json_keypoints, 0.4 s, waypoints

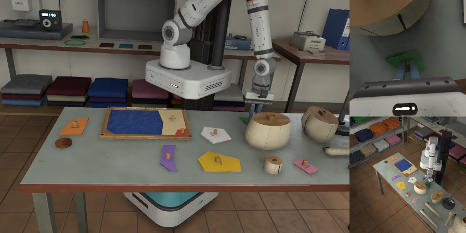R 28 448 763, 0 0 -100, 68 -73 1, 12. Base. Camera 1059 948 1294, -66 -60 -45, -70 71 7
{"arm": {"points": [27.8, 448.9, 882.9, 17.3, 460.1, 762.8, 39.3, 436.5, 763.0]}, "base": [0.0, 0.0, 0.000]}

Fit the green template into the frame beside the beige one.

{"arm": {"points": [37.8, 443.6, 911.7, 31.2, 450.2, 791.6, 45.4, 436.1, 791.7]}}
